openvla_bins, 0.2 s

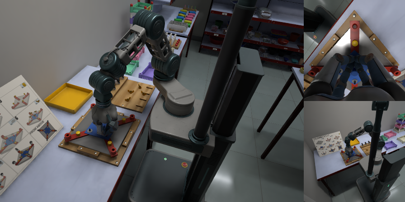R -205 133 894, -9 77 63, -95 -25 17, 4, tips 0 -11 158, 12 0 158, 0 11 158, -11 0 159. Base. Camera 754, 9 -77 -63

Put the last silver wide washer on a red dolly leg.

127 128 128 128 128 128 0 128 125 132 131 128 134 128 131 134 125 128 134 128 128 128
